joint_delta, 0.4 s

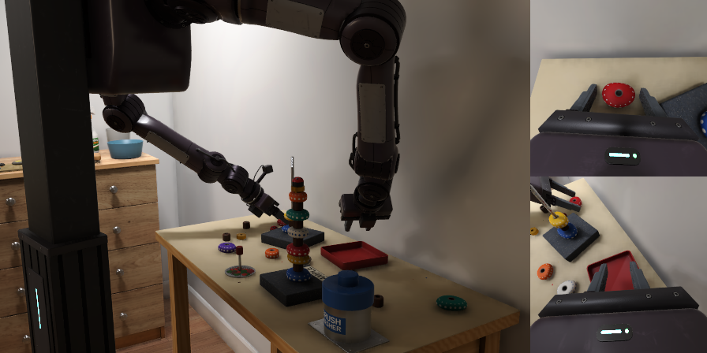R joints 68 56 -127 83 10 11 -110, 514 -239 847, 47 56 -68, 76 -65 0, 40. L joints 28 25 -68 62 3 -18 -127, 595 95 778, 69 -27 -67, -37 -93 0, 78. Torso joints 862. Base. Camera -467 -968 1214, 67 72 -20, 73 -68 -2

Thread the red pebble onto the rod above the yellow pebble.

L500500500500500499500453 B500500500
